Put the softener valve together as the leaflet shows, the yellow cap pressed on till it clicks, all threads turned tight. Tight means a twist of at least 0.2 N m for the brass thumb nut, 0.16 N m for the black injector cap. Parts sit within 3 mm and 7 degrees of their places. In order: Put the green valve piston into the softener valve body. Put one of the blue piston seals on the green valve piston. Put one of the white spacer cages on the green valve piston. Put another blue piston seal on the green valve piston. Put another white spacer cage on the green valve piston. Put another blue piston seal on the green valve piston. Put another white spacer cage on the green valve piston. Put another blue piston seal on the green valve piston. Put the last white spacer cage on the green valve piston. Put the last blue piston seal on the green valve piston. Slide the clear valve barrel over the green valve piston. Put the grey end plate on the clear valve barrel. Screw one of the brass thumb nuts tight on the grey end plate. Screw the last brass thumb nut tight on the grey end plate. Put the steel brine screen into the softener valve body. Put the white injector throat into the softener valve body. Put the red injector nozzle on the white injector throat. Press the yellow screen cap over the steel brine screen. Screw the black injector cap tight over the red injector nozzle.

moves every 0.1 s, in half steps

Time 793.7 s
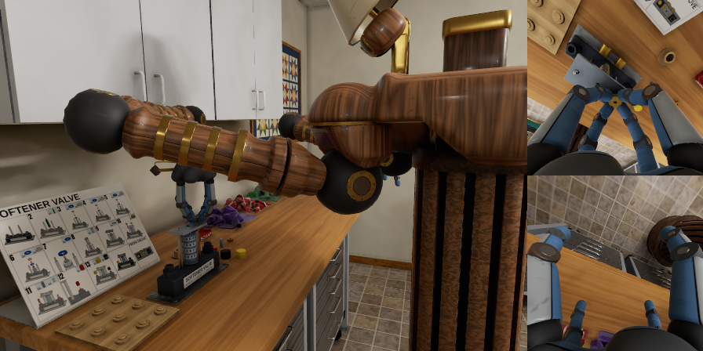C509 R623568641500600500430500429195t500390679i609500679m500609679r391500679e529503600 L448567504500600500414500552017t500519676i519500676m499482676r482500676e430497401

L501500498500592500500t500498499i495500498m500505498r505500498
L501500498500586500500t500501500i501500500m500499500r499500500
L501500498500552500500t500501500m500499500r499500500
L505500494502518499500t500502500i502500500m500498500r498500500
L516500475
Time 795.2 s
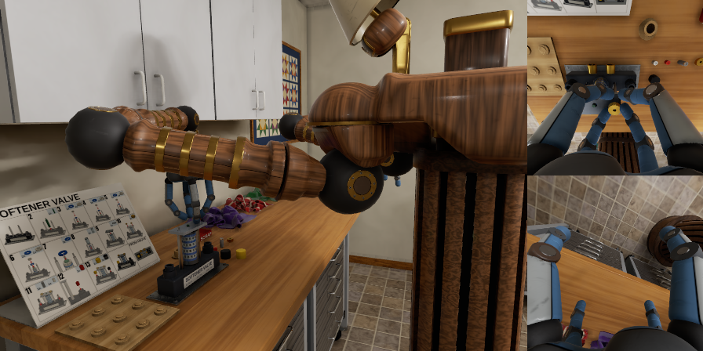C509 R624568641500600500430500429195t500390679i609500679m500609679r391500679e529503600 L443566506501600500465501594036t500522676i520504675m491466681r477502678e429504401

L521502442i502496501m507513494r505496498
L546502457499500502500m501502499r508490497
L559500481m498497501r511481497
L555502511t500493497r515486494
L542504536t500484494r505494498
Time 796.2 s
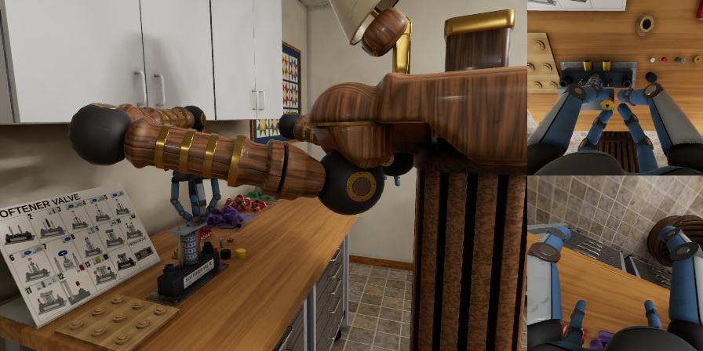C509 R623567640500600500430500428195t500390679i609500679m500609679r391500679e529503600 L448566508500600500465500594029t500519675i525496678m492471679r480500676e429502406

L462502455i498502499m512513496
L490500443i501498500m515519493
L519500442i502497501m507513494e504506451
L546502457m501502499r508487497e502504479
L559502481m498497501r511479496
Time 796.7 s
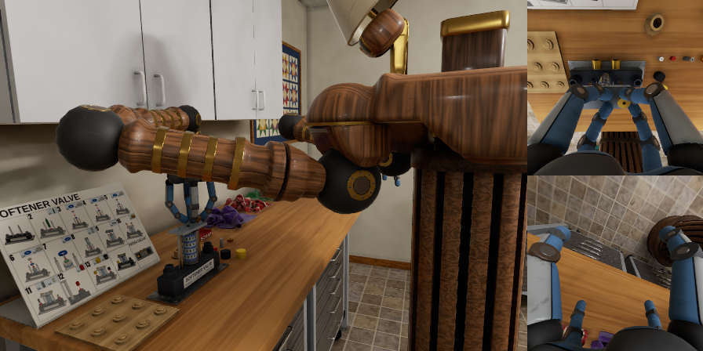C509 R623568641500600500430500429195t500390679i609500679m500609679r391500679e529503600 L446566500499600502465498594026t500528679i521500676m502483675r469511680e429503395

L555502511m498497502r515485494
L542502536t500484493r504497498
L506500548t500483493r499502501
L475500551t500493496
L452500535t500501501i494513498
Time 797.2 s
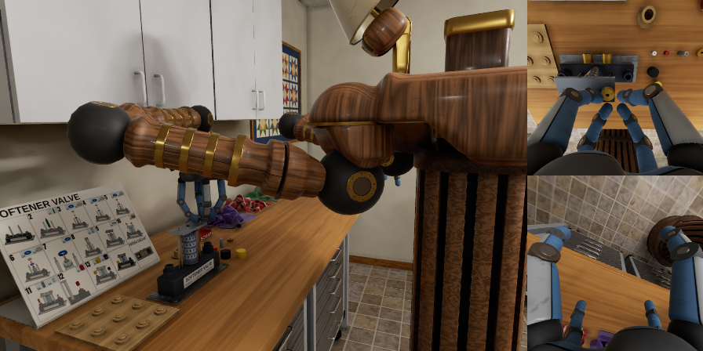C509 R623567640500600500430500428195t500390679i609500679m500609679r391500679e529503600 L453566506499600500465500594019t500518675i527484678m500480677r481499676e429501406

L441500513t500504502i491521498r499501501
L451502481i489514495
L462502455i498502499m512514495
L490500443i501498500m515519493
L519502442i502497501m508514493r505496497
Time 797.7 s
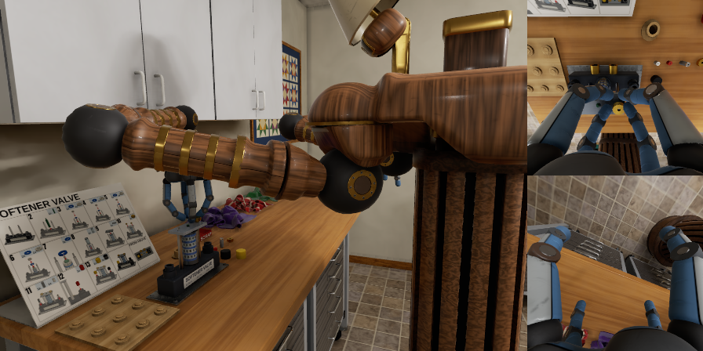C509 R624568641500600499430500429195t500390679i609500679m500609679r391500679e529503600 L443566503500600501465499594023t500522676i520502676m500479677r472512679e429503399

L546502457m501502499r508487497
L559500481m498497501r511478496
L555500511t500493497m497496502r514484494e495500539
L542504536t500484493r504497498e491506563
L508502548t500484493r499502501
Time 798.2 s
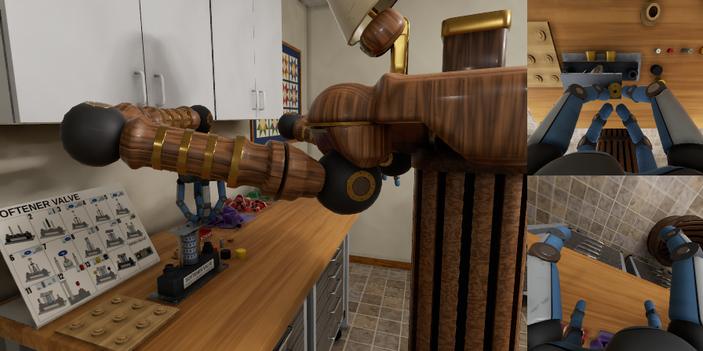C509 R623568640500600500430500429195t500390679i609500679m500609679r391500679e529503600 L453566503499600501465499594025t500524677i525495677m499480676r482497675e429501401

L475500551t500493497m500499501
L452502535t500501501i495510499
L439502513i495520500r499501501
L449502483t500503502i491518497m504505498
L462500455i497506499m511514495
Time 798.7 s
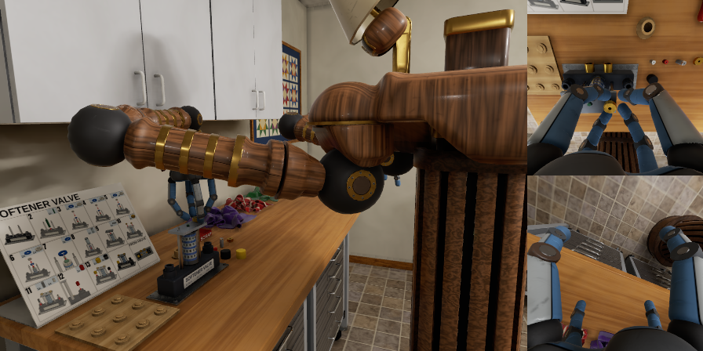C509 R623568641500600500430500429195t500390679i609500679m500609679r391500679e529503600 L445566508501600499465501594036t500520676i522498677m487465681r480500676e429502404

L490500443i500501500m513519493
L519502444m505512495
L532502480i501498500m500502499r507487497
L529500514i501499500m499498501r509478497
L518500520t500499499r513483495
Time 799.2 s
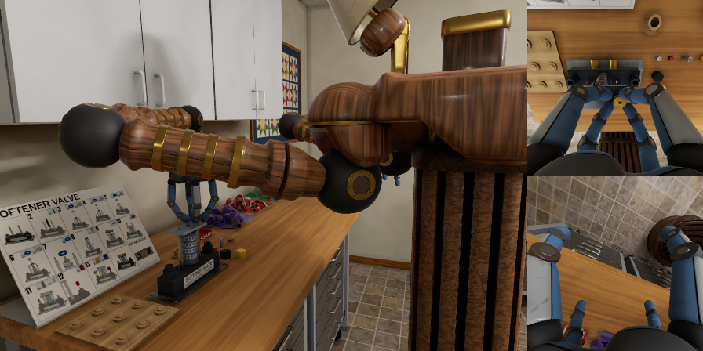C509 R623568641500600500430500429195t500390679i609500679m500609679r391500679e529503600 L446566502500600501465499594021t500523678i521500676m501482675r472507679e429502399

Lm499498501r510491495
Lm499499501
hold
Lr504499498
Lt500499499r503500499
